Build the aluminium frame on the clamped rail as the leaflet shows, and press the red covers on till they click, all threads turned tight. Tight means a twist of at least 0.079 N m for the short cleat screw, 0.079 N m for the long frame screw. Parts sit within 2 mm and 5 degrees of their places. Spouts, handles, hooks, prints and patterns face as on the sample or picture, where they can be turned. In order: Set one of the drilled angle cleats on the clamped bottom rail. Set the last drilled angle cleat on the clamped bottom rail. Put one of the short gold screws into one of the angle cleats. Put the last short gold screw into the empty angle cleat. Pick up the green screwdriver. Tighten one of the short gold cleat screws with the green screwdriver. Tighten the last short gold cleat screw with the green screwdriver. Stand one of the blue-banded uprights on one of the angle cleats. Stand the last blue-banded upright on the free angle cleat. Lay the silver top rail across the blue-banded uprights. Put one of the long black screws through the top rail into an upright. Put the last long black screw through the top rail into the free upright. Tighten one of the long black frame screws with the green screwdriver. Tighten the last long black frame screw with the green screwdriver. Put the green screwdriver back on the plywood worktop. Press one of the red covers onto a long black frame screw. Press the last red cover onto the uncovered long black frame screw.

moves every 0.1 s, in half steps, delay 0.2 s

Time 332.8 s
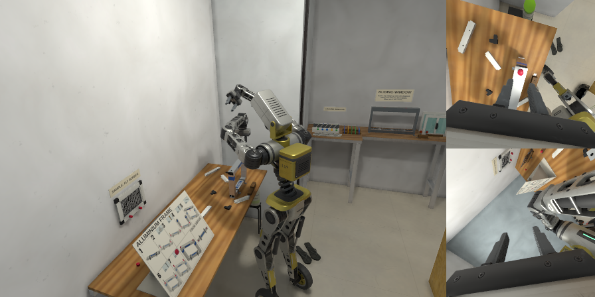C523 R505608680465534413557582509050e584625709 L527691716499600500593501464031e500641649

hold
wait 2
L499502502
hold
hold
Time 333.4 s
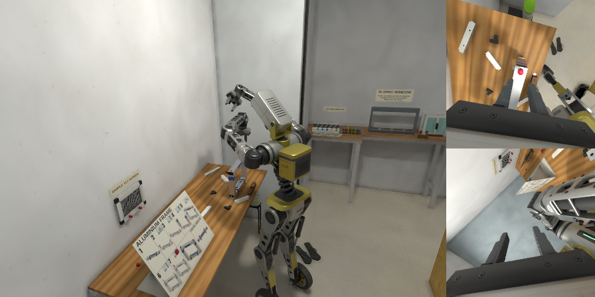C523 R505608680465534413557582509050e584625709 L527691716499600500593501464031e500641649

hold
B500500498
B500500492
B500500483
B500500474
R503500502 L503500502 B500500465
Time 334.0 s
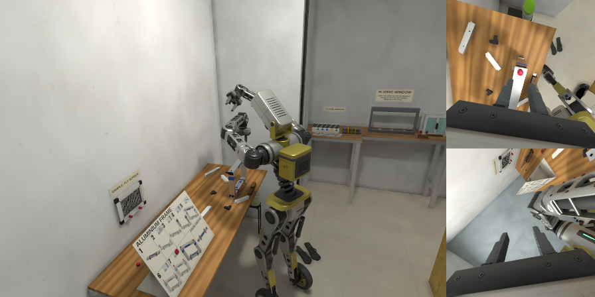C523 R506608681464534413557582508050e586625709 L528691717499600500593501462031e501641651

B500500456
B500500449
L501500498500502500500 B500500442
L501500498 B500500436
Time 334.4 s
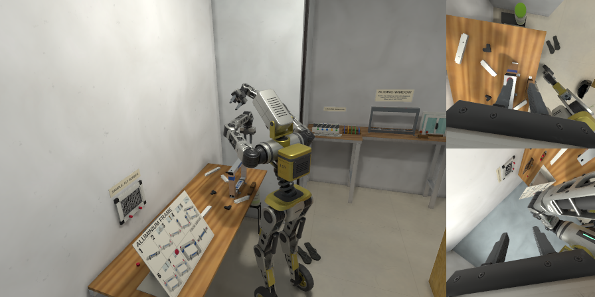C523 R515608690454534418558582502050e599625708 L541691723499600500588501452031e507641661

L502500501 B500500431
R502500501 B500500427
B500500423
B500500420
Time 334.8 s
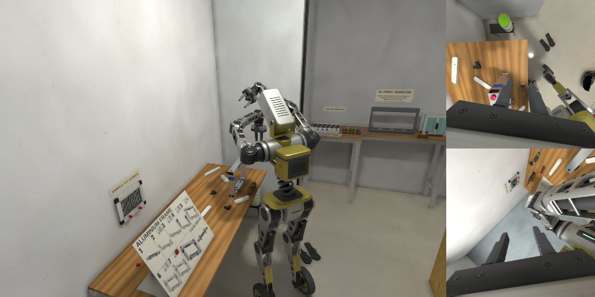C523 R532608702439534429557582490050e619625702 L565691729500600500576501435031e520641676

B500500419
B500500419
B500500420
B500500421
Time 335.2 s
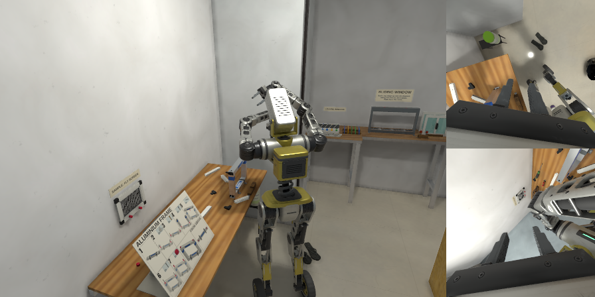C523 R556609712423534446553582477050e641625691 L594691730500600501558501418031e538641690

B500500424
B500500428
B500500433
B500500438
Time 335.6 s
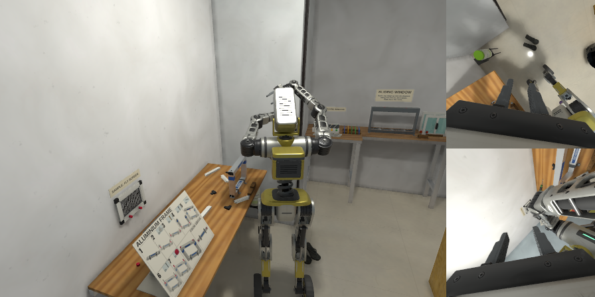C523 R584608715412534468545582464050e658625676 L626691723500600501534501406031e558641698

B500500444
B500500452
R498500501 L498500501 B500500460
B500500468
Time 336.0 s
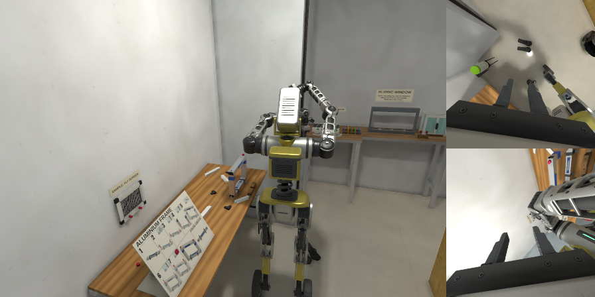C523 R603608714408534484538582457050e669625662 L645691714500600501518501402031e574641701

B500500476
R498500501 B500500485
L498500501
B496500499
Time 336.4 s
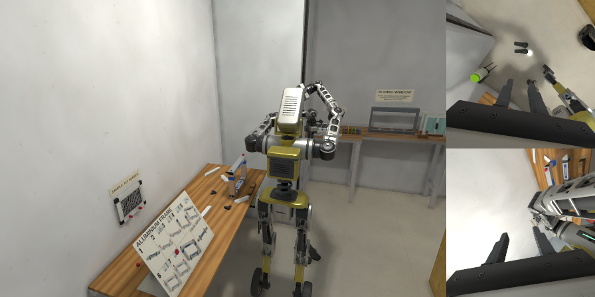C523 R610608712407534491534582454050e672625655 L652691709500600501510501401031e581641702

B488500500
R498500496 B478500500
B470500500
B462500500
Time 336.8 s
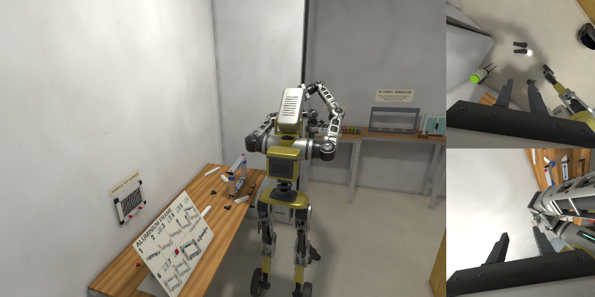C523 R609609710407534491534582453050e670625651 L651691707500600500510500400031e579641698

B455500500
B448500500
R498498496 B443500500
B438500500
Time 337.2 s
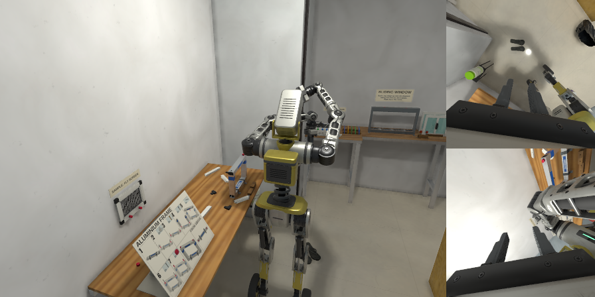C523 R602609693407534491535582454050e662625633 L644691690500600501510500400031e571641680

B435500500
B432500500
B431500500
B430500500
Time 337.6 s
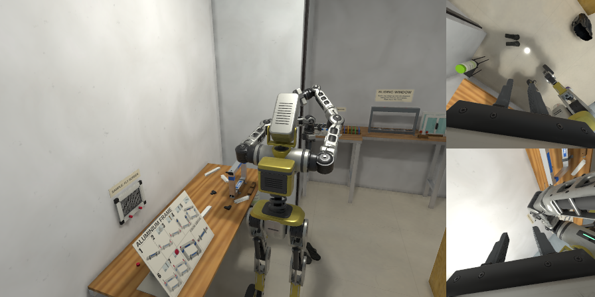C523 R589609665407534491535582454050e651625608 L631691662500600501510501400031e559641654

B431500500
B433500500
B436500500
B441500500
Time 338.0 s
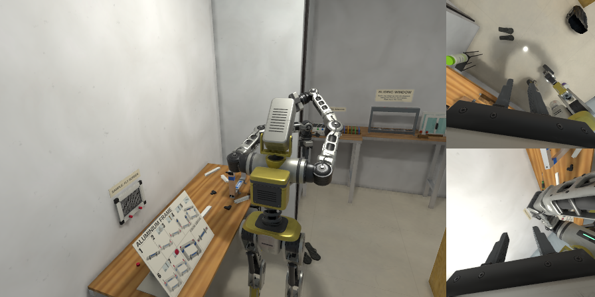C523 R578608640407534491535582454050e638625580 L620691637500600501510501400031e547641627

B446500500
B452500500
B458500500
B466500500
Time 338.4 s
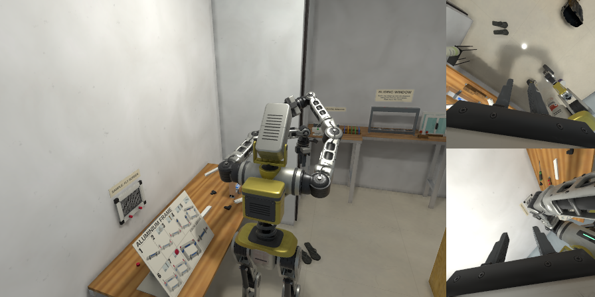C523 R567608617407534491535582454050e628625558 L609691614500600501510501400031e537641605

B474500500
B482500500
B491500500
B498500504
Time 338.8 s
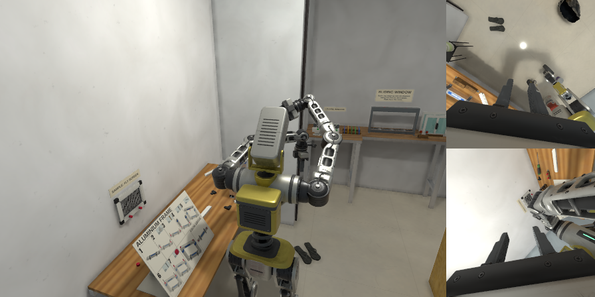C523 R561608604407534491535582454050e623625547 L604691601500600501510501400031e532641594

B501500516
B501500531
R496500500 L496500502500498500500 B500500546
R494500500 B499500558
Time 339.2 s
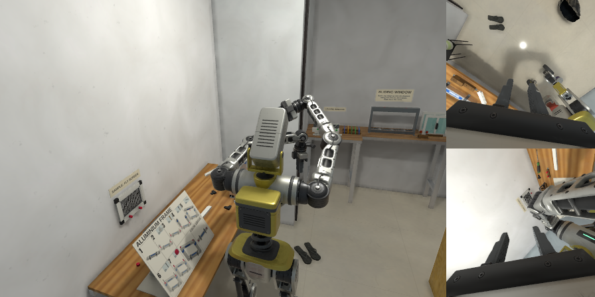C523 R558609604407534488536582455050e621625551 L600691603500600501513501401031e527641593

L496500501 B499500566
R498500501 B500500570
B500500570
B500500567
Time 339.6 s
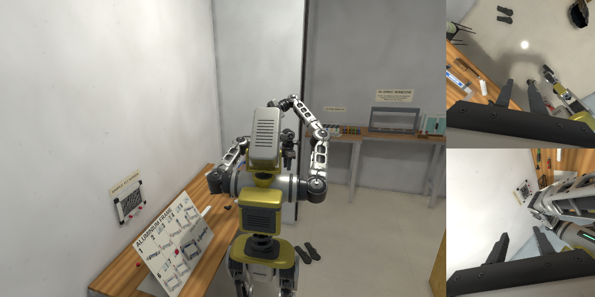C523 R535609607411534469545582463050e609625566 L577691614500600501534501406031e509641590

B500500559
B500500548
L502500500 B500500535
R504500500 B500500520
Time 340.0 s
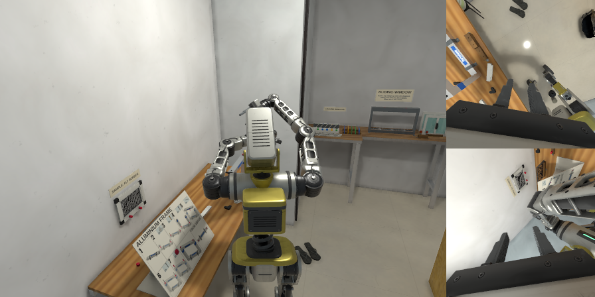C523 R518609605418534455550582471050e596625579 L558691620500600501549501413031e493641584

L504500500
hold
hold
R500500500
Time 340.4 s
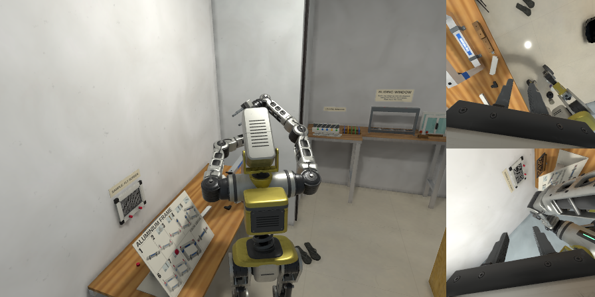C523 R513609604420534450552582474050e594625581 L552691621500600501554501416031e491641582

hold
hold
hold
L488502498500500500503
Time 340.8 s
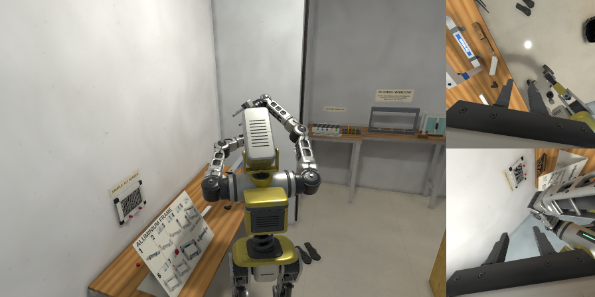C523 R513609604420534451551582474050e594625581 L552691621500600501553501415031e491641582

L474504495500498498500
L452506492498498496500
L430508488498498496500
L406510483498496496500
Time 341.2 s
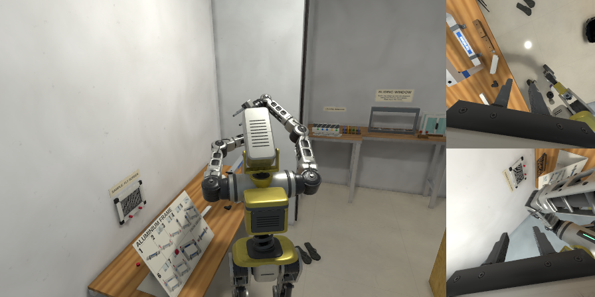C523 R513609604420534451551582474050e594625581 L544692619501600500554499416034e484641583

L391512481496494494500
L383514480496494494500
L381516478496496494500
L383516478496496494500
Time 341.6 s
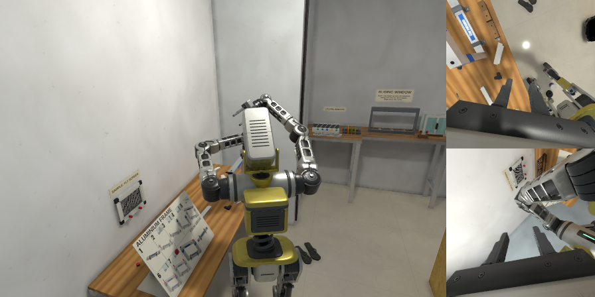C523 R513609604420534451551582474050e594625581 L524695616505600499557496418034e458643581

L383514478496494494500
L381514480496494494500
L381514480496496496500e412514435
L381514480496496496500e420514429
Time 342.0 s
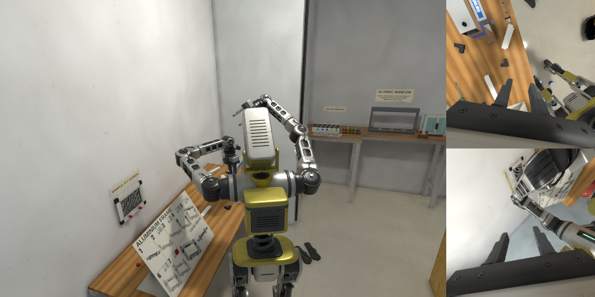C523 R513609604420534451551582474050e594625581 L495698611511599497560491421034e434647570

L383514480496494496500e428520428
L383516480496494496500e438522428
L383516480496496496500e446518426
L383516476496496496500e454516427
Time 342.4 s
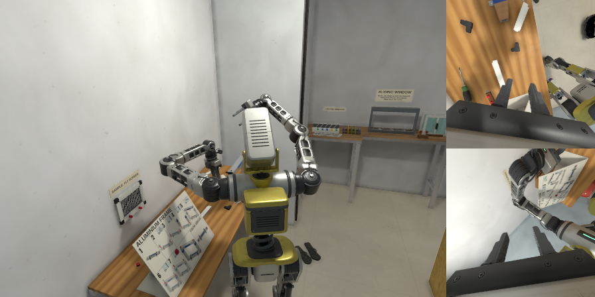C523 R513609604420534451551582474050e594625581 L469702606515599495563487423034e418651554

L383516474498494498500
L383516470498494498500
L385518464498494498500
L389518456498494500500
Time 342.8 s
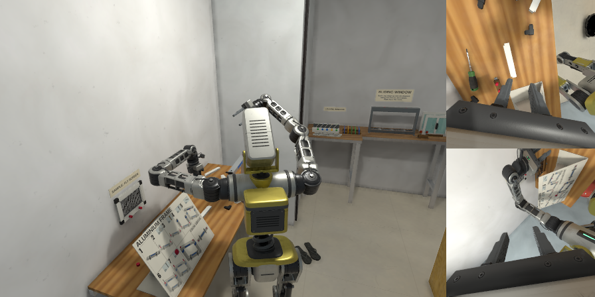C523 R513609604420534451551582474050e594625581 L443705600518598494565483426034e409655538

L394518447498492500500
L398520437498492502500
L402520429500490504500
L410520421500490504500
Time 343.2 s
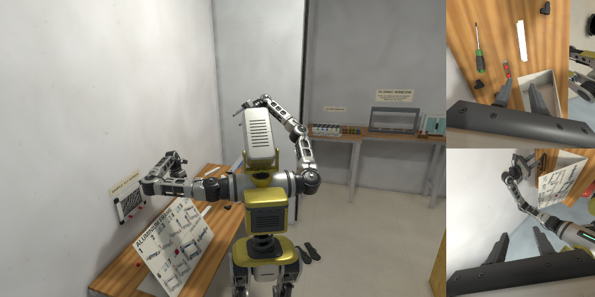C523 R513609604420534451551582474050e594625581 L420709587518598494570483430034e405659521

L417520415500490504500
L423520410500490506500
L427522406500490508500e513516414
L431524402500492508500e519520415
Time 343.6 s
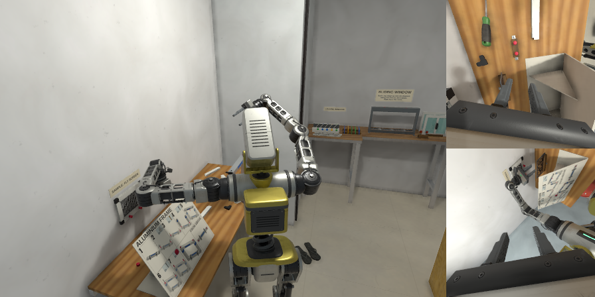C523 R513609604420534450551582474050e594625581 L404713571516599496575485435034e405661502

L437524398502492508500e525516413
L443524396502490508500e531510413
L445526394502490510500e537508415
L449524394502492512500e541508421
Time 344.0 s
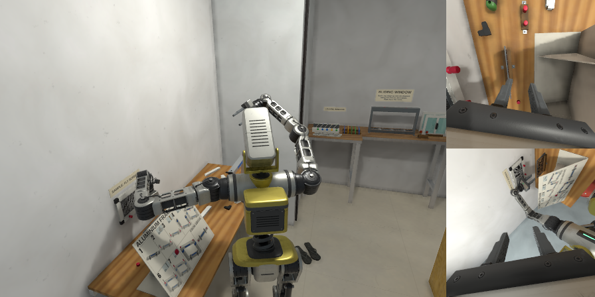C523 R513609604420534450551582474050e594625581 L390719549510599498580490440034e410664483

L453524394502492510500e542506429
L459522407500492508500e540506441
L466518425500494508500e529504461
L478512451500496506500e523502471
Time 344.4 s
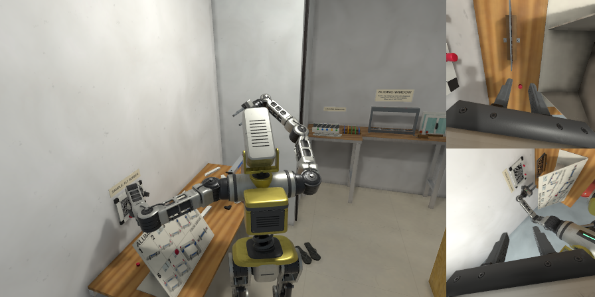C523 R513608604420534450551582474050e594625581 L380724527503600500584497446034e419666467

L485508470500498504500
L492502486
L498500496
hold
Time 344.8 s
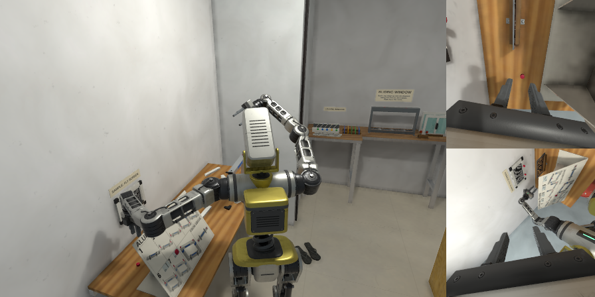C523 R513609604420534451551582474050e594625581 L376726519500600500585500447034e422666463

hold
Le500486498
Le494460504
Re500498500 Le494440506
Le494436510
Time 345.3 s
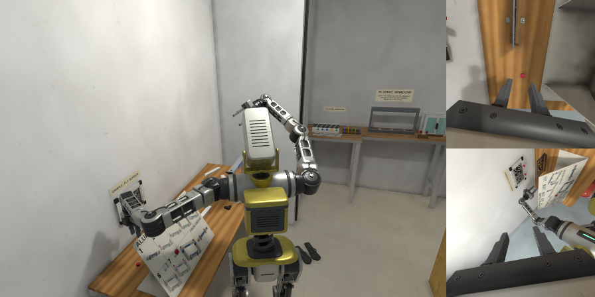C523 R513609604420534451551582474050e594625581 L377726519500600500585500447034e422662463

Le496440512
Le495438518
Le495438522
Le495442526
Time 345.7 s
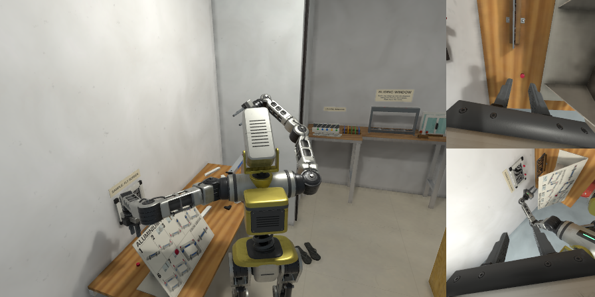C523 R513609604420534451551582474050e594625581 L377726519500600500585500447034e420648466

Le497444528
Le497448532
Le497450536
Le499452538
